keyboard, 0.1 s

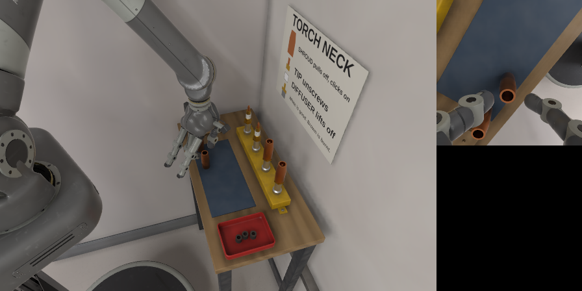R -67 654 605, -1 100 0, -68 -1 -74, 39, tips 0 -32 176, 30 125 157, 0 30 178, -30 122 159. Base. Camera 1611, -2 73 69, 100 3 0

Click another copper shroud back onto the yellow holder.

> a1 f14 x1
